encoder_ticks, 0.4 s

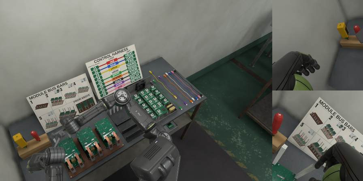R joints 116 27 -111 87 73 -85 97, 593 -174 241, 5 -2 -100, 79 -61 5, 11, tips 15 29 124, 15 65 125, 6 43 74, -10 40 66, -21 39 60. L joints 119 23 -86 85 80 -95 68, 538 80 381, 0 0 -100, -99 -14 0, 65, tips 15 -6 124, 21 -87 125, 4 -87 125, -13 -87 122, -28 -90 109. Torso joints 400. Base. Camera 92 278 1339, 13 -62 -78, -96 -27 5
3366,2355,785,3042,2881,1076,3153,11,15,29,124,15,65,125,6,43,74,-10,40,66,-21,39,60,3398,2315,1071,3014,2960,973,2816,65,15,-6,124,21,-87,125,4,-87,125,-13,-87,122,-28,-90,109,400,0,0,2048

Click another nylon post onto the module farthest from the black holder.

3349,2355,781,3046,2869,1085,3164,11,15,29,124,16,65,125,6,43,73,-10,40,66,-21,39,60,3398,2313,1071,3011,2960,973,2815,66,15,-6,124,21,-87,125,4,-87,125,-13,-87,122,-27,-89,109,400,0,0,2048
